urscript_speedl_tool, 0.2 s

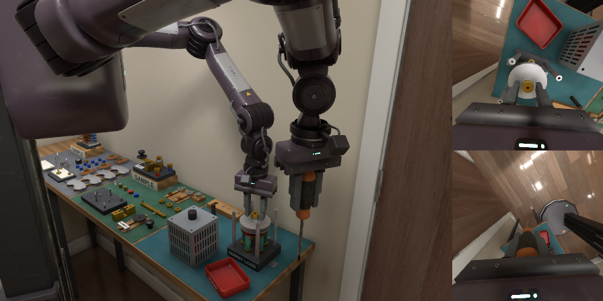R 144 314 548, 0 100 0, -94 0 -34, 29. L 77 505 817, 0 100 1, -89 0 46, 34. Base. Camera 647, 0 36 93, 100 1 0

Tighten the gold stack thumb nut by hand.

speedl(in_tool([0.000, 0.000, 0.000, 0.00, 0.00, 0.00]), a=5) # right
rq_move(254) # right
speedl(in_tool([0.000, -0.001, -0.003, 0.01, 0.01, -0.01]), a=5) # left
rq_move(176) # left
set_base([0.000, 0.000, 0.00])
